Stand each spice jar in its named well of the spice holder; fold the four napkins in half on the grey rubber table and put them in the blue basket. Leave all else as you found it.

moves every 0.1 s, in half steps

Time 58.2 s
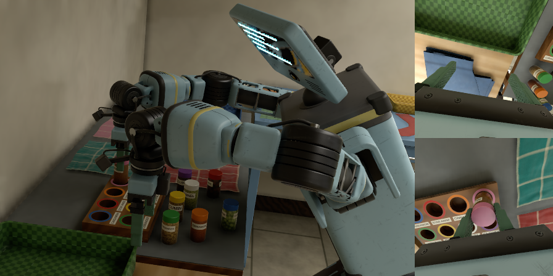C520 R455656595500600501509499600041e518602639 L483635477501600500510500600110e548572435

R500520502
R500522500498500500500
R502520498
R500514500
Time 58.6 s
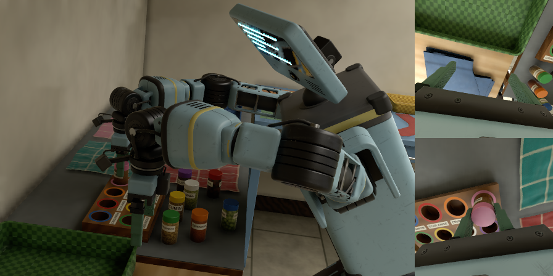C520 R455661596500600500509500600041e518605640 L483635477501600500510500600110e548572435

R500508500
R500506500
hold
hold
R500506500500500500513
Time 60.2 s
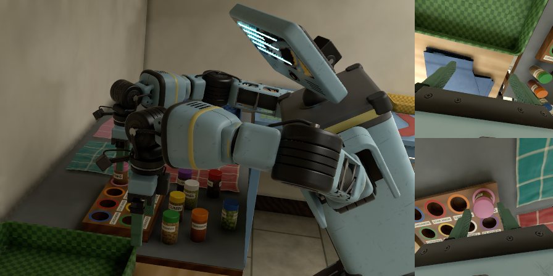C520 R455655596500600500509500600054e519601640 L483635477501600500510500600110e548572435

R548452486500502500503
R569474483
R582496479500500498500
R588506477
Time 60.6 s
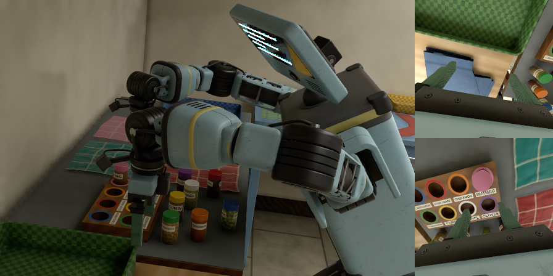C520 R467647593499600500510500600057e522596648 L483635477501600500510500600110e548572435

R590506476
R590506476
R588506475500500498503
R588506477
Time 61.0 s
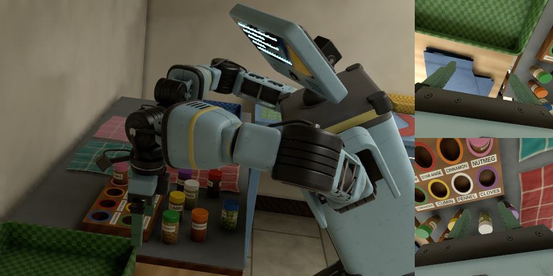C520 R488648587500600500510500600060e524595655 L483635477501600500510500600110e548572435

R586506477e507492511
R573504481e505488507
R556504485
R538502489
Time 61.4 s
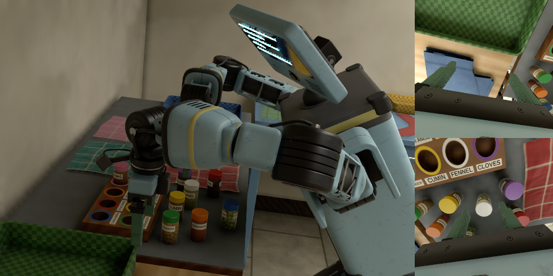C520 R504649583499600501510500600060e525593656 L483635477501600500510500600110e548572435

R525504493
hold
R502500498
hold
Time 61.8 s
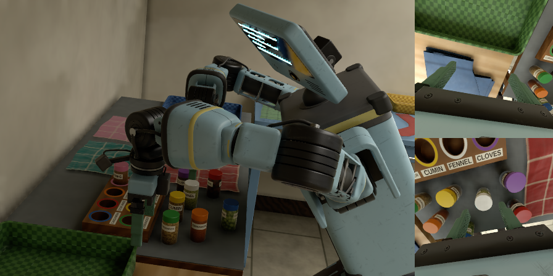C520 R507650582500600500510500600060e525594656 L483635477501600500510500600110e548572435

hold
R500512500
R500524500498500500497
R500538500
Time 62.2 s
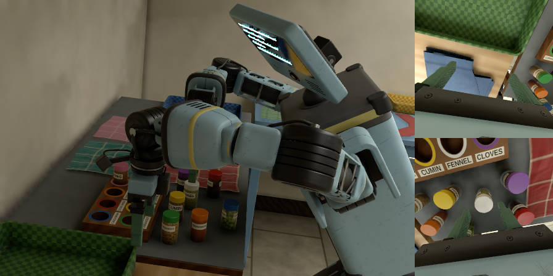C520 R507653582500600500510500600057e525595657 L483635477501600500510500600110e548572435

R500546500
R502548498
R500542498
R500530500
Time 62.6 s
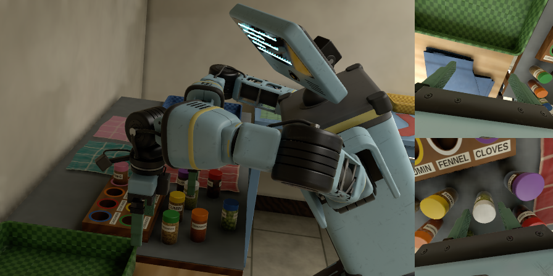C520 R507663581500600500510500600057e524601656 L483635477501600500510500600110e548572435

R500518502
hold
R500502500
R500500500500500500495
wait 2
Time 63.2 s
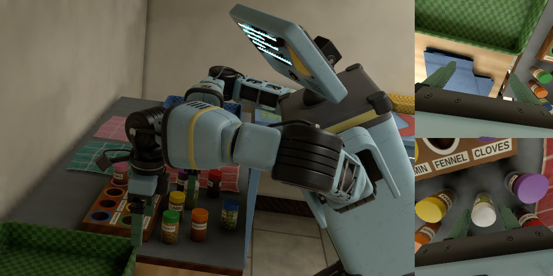C520 R507664582500600500510500600057e524602657 L483635477501600500510500600110e548572435

hold
hold
R500500500500500500495
hold
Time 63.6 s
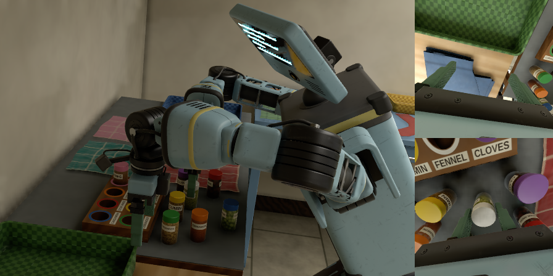C520 R507664582500600500510500600047e524602657 L483635477501600500510500600110e548572435

R500500500500500500495
hold
R500500498500500500495
hold
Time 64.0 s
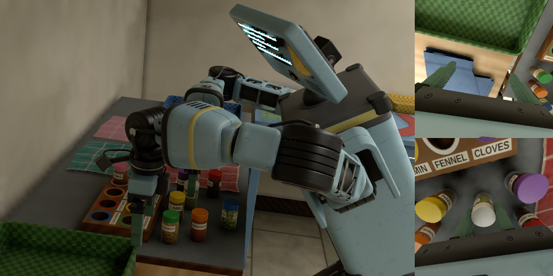C520 R507664582500600500510500600041e524602657 L483635477501600500510500600110e548572435

R500500500500500500495
R500500500
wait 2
R500492500
R500482500
R500466500e502476498
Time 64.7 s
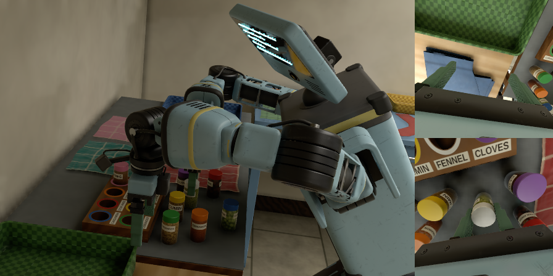C520 R507662582500600500510500600041e524601657 L483635477501600500510500600110e548572435

R500450500e502468498
R500432500e506462499
R496420499e508456499
R486418498
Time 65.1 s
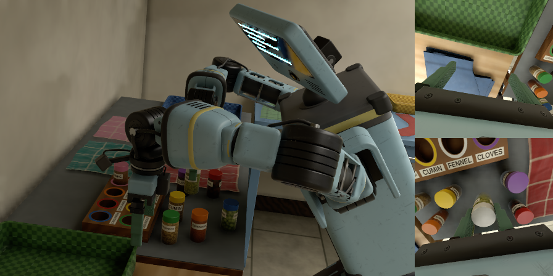C520 R507651582500600500510500600041e525593657 L483635477501600500510500600110e548572435

R473424494
R447454491
R423484488
R413500486
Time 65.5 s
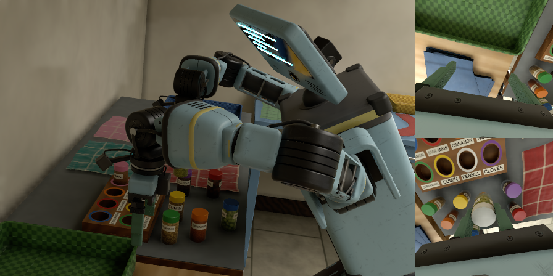C520 R496638580501600500510500600041e524590651 L483635477501600500510500600110e548572435

R413502484502500502500
R413504484e485502448
R417510487
R439532490
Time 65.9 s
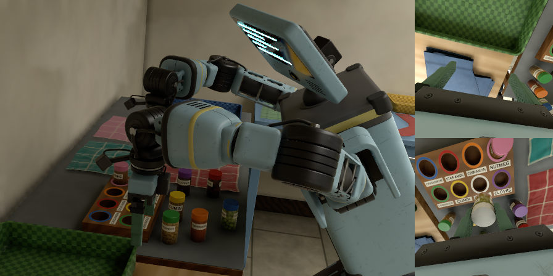C520 R478639577501600500510500600041e520591640 L483635477501600500510500600110e548572435

R464556495
R484558498
R496546499
R500530500
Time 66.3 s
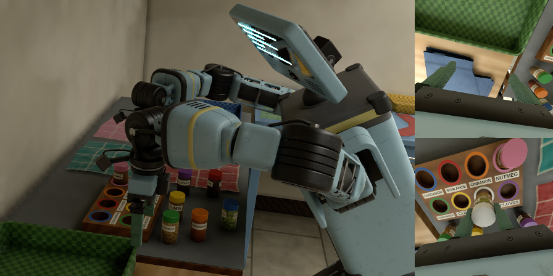C520 R473650576500600500510500600041e519597638 L483635477501600500510500600110e548572435

R500520500
hold
hold
hold
R500502502
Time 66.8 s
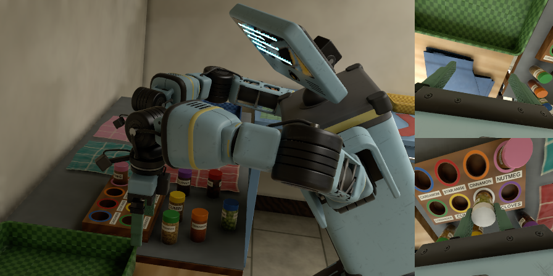C520 R473653576500600500510500600041e519599638 L483635477501600500510500600110e548572435

R502508502
R502514502
R500514500
R500516500
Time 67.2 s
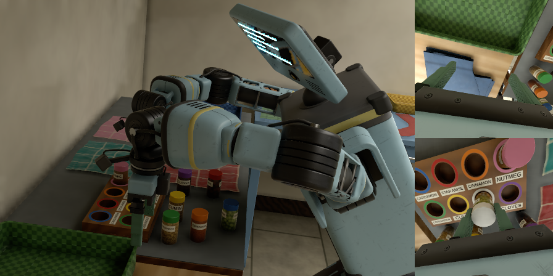C520 R473655576500600500510500600041e519600638 L483635477501600500510500600110e548572435

R500516500
R500518500
R500518500
R500516500
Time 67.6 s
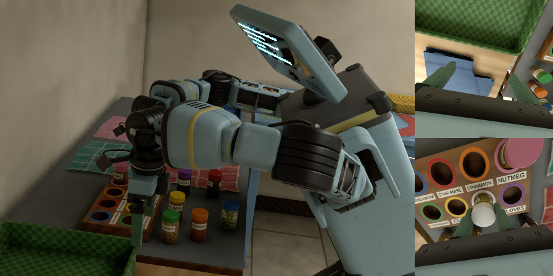C520 R473659576500600500510500600041e518602638 L483635477501600500510500600110e548572435

R500510500
R500506500
hold
hold
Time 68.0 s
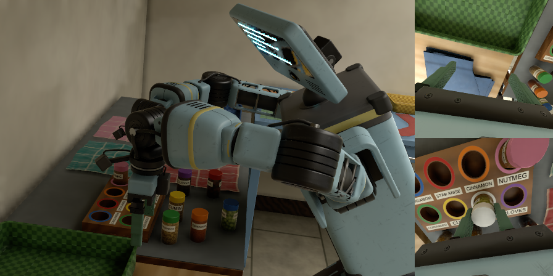C520 R473661576500600500510500600041e518603638 L483635477501600500510500600110e548572435

hold
R500500500500500500513
hold
hold
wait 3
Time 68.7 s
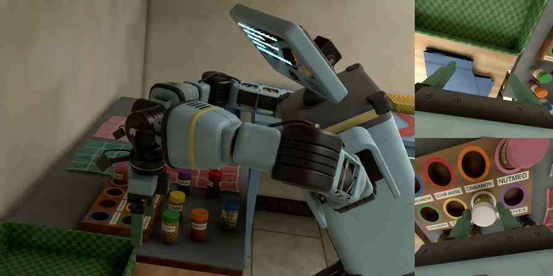C520 R473661576500600500510500600054e518603638 L483635477501600500510500600110e548572435

R500492500
R500480500
R500462500
R502448502
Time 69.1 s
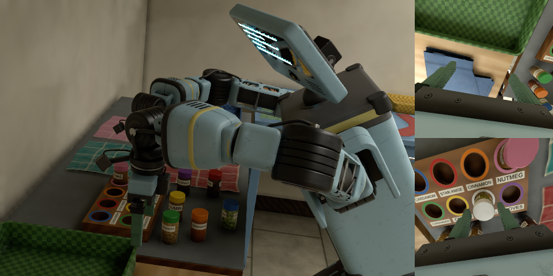C520 R473655576500600500510500600054e518601638 L483635477501600500510500600110e548572435

R513440512
R527446524498498500503
R543472538e519474557
R556496550500500500500e523486570
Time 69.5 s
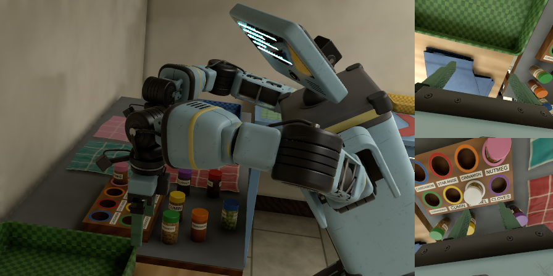C520 R480647583500600500509500600057e521595646 L483635477501600500510500600110e548572435

R559508554
R559510554500500498503
R561508555
R560510552
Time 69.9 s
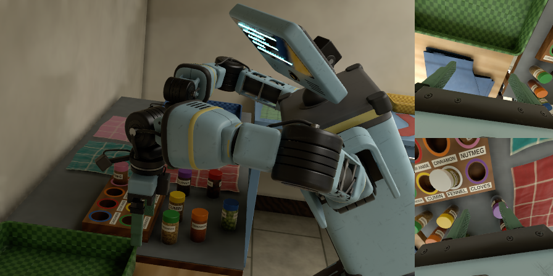C520 R493648594500600500509500600060e527595661 L483635477501600500510500600110e548572435

R551508545
R538506533
R525504522
R516502514
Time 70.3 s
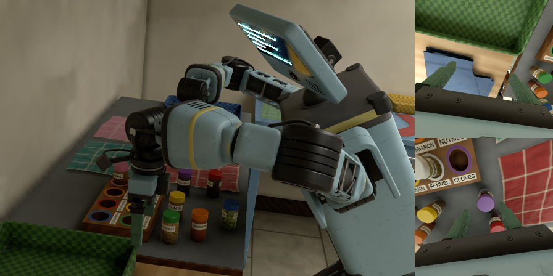C520 R501650601500600500509500600060e533596671 L483635477501600500510500600110e548572435

hold
R502500502
hold
hold
R500512500500500500497
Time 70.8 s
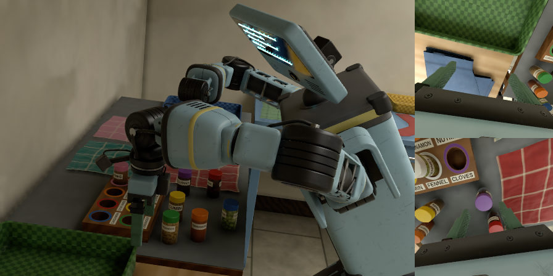C520 R501650602500600500509500600060e533596672 L483635477501600500510500600110e548572435

R502524500500500500496
R502538500
R500548498e498518502
R500548500e496516497
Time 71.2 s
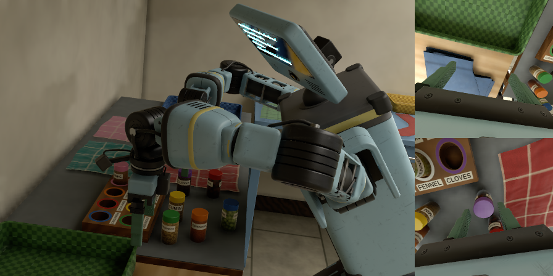C520 R502659601500600500509500600056e533600672 L483635477501600500510500600110e548572435

R500540500
R500530500
R500518500
hold
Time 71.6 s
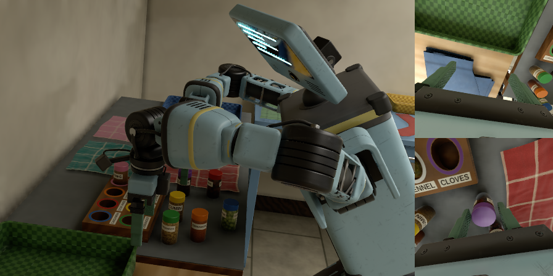C520 R501664601500600500509500600056e532603672 L483635477501600500510500600110e548572435

hold
R500500500500502500495
hold
R500500500500500500495
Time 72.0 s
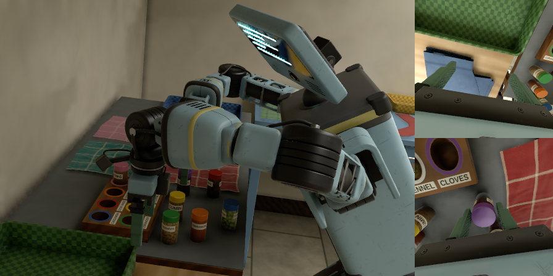C520 R501664601500600500510500600049e532603672 L483635477501600500510500600110e548572435

R500500500500500500495
R500500500500500500495
R500500500500500500495
R500500500500500500495
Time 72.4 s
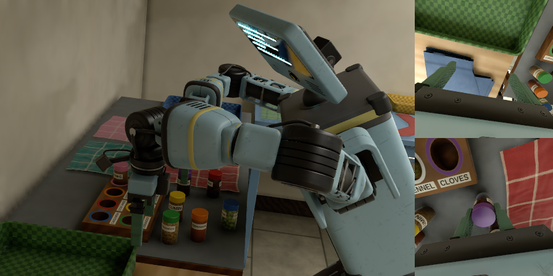C520 R501664601500600500510500600041e532603672 L483635477501600500510500600110e548572435

R500500500500500500495
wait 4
R500492500
R500482500
R500464500
R496448497
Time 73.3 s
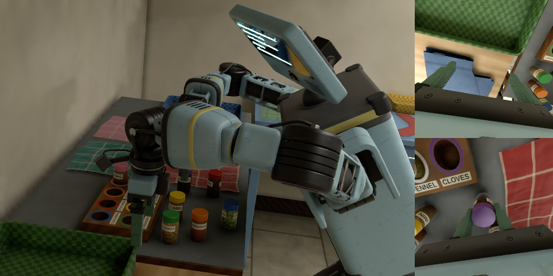C520 R502660602500600500510500600041e533601672 L483635477501600500510500600110e548572435

R483436494
R463436489
R438460482e477478459
R419486475e471488448
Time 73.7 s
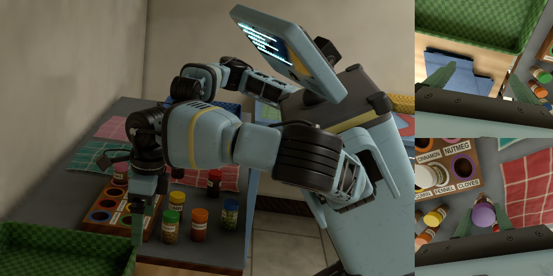C520 R494648599500600500510500600041e530596667 L483635477501600500510500600110e548572435

R417500475
R424504478
R440510482
R457518486
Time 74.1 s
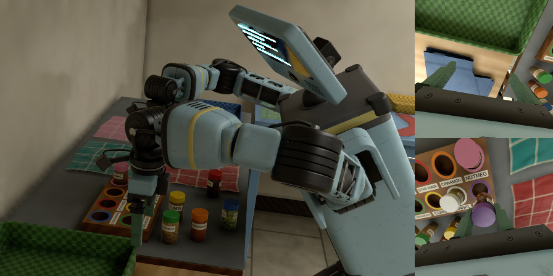C520 R478649594501600500510500600041e524597656 L483635477501600500510500600110e548572435

R477520493
R490518499
hold
R500502500
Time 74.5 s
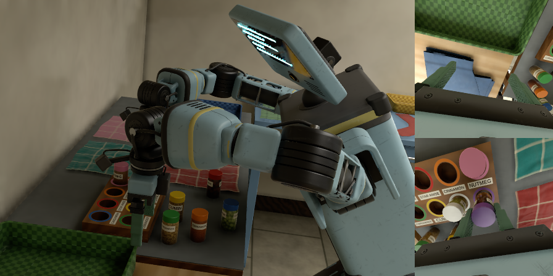C520 R475653594500600500510500600041e523599654 L483635477501600500510500600110e548572435

hold
hold
R500502500
R500508500
R500512502
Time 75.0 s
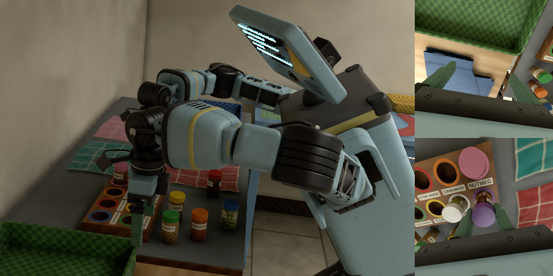C520 R475654594500600500510500600041e523599654 L483635477501600500510500600110e548572435

R498514502
R498516500
R500518500
R502520500
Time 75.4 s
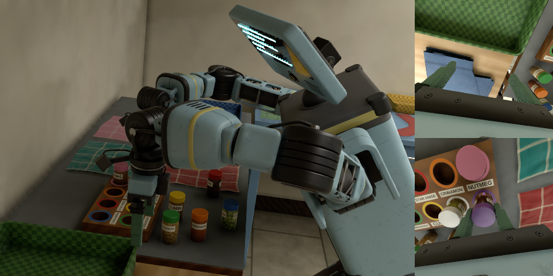C520 R475657594500600500510500600041e523601654 L483635477501600500510500600110e548572435

R502520500
R500514500
R500510500
R500506500
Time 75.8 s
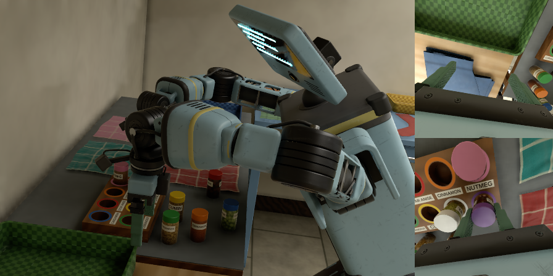C520 R475660594500600500510500600041e523603654 L483635477501600500510500600110e548572435

R500504500
hold
hold
hold
R500500500500498500513
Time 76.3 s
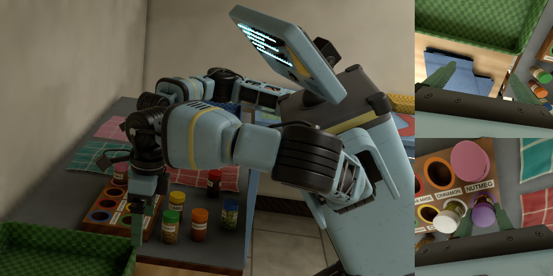C520 R475661594500600500510500600041e523603654 L483635477501600500510500600110e548572435

hold
hold
hold
R500494500
R500484500
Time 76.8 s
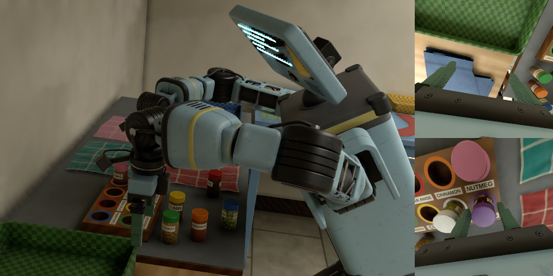C520 R475661594500600500509500600054e523603654 L483635477501600500510500600110e548572435

R500466500
R500444500
R503428508502502500500
R511420524e514456516
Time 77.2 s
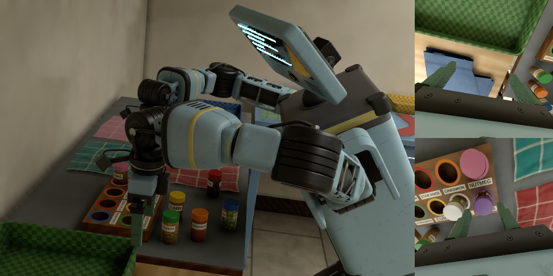C520 R475650594500600500510500600054e523598654 L483635477501600500510500600110e548572435

R520432549506502501500e524460535
R528456574510504501500e531472553
R537476588510506499500e538484564
R538480592510506499500e544486566
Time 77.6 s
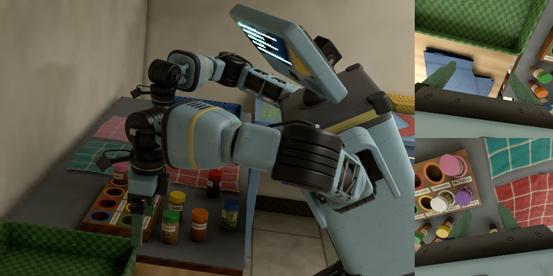C520 R481639609499600506512494599054e530591665 L483635477501600500510500600110e548572435

R538480594510506499500e546486563
R536480592510506499500
R536480592510504499500
R538478592512504500500
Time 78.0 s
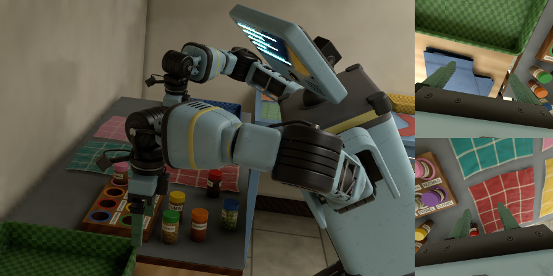C520 R489635629499599513516487598054e541589678 L483635477501600500510500600110e548572435

R538478592512506502500
R536480592510506501500
R536480592510506499500e557496544
R536480592512506500500
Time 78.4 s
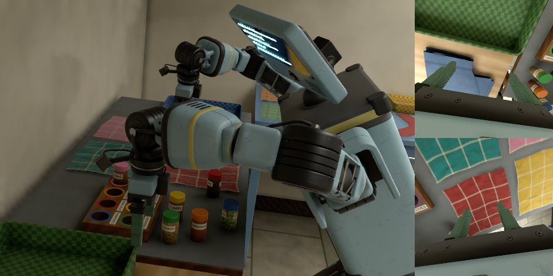C520 R497630649499598521521480596054e553589689 L483635477501600500510500600110e548572435

R537478590512506500500
R538480592510504499500
R538478592510504501500
R538478592510506501500
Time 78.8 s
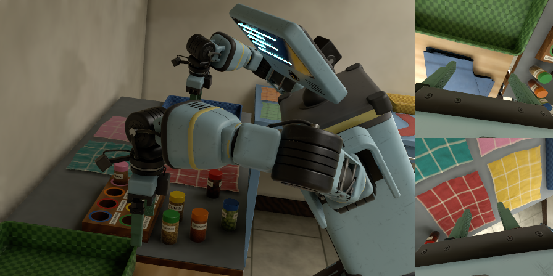C520 R506626669500596528524472593054e566591697 L483635477501600500510500600110e548572435

R533480583510506499500e553504523
R527486568508504499500e546496516
R518488549506502501500e535496511
R512492530504502501500e522494505
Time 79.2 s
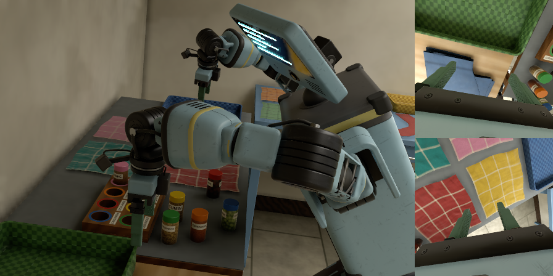C520 R512622684500594534527468591054e576591701 L483635477501600500510500600110e548572435

R508496517
hold
R500500502502500498500
hold
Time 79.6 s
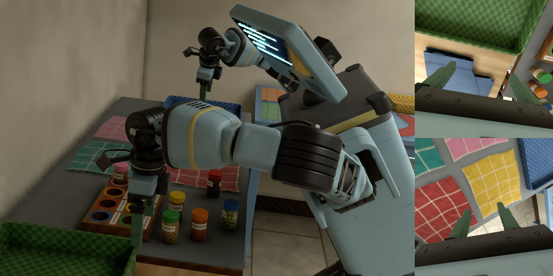C520 R513621686501594535528466590054e578591702 L483635477501600500510500600110e548572435

hold
hold
hold
L498502498502502502500
L494504497503502504500e509500493
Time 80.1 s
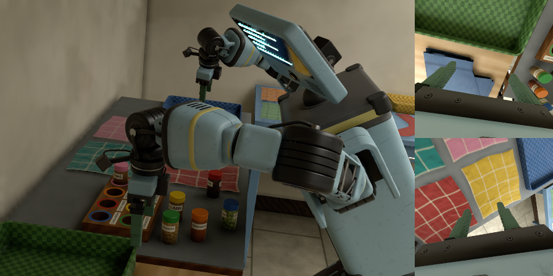C520 R513622686501594535528466590054e577591701 L483635477500600501510499599110e548572435

L495504495505504509500e513500492
L493504495507506511500
L491504495507506511500e518504488
L491506493508506513500e520500488
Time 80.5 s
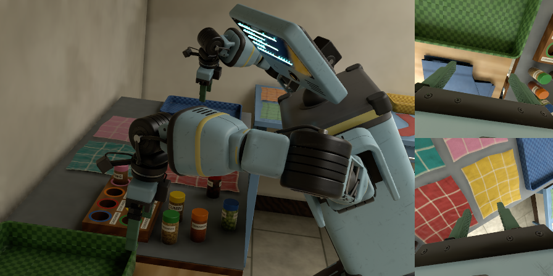C520 R513622686501594535528466590054e577591701 L481636476492600506514496599110e551573433

L489506494510508515500e524504485
L487508494512510518500e525510481
L487508494512510520500e527512481
L486506498513512524500e531512480
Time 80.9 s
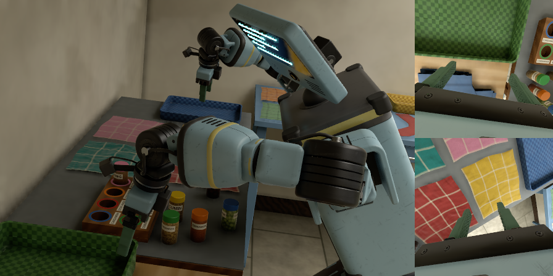C520 R513622686501594535528466590054e577591701 L478638474479597515523489597110e556574429

L484506500513514526500e531518478
L484504502512514528500e531520478
L485504506514514530500e531524478
L484500512516516532500e533528476
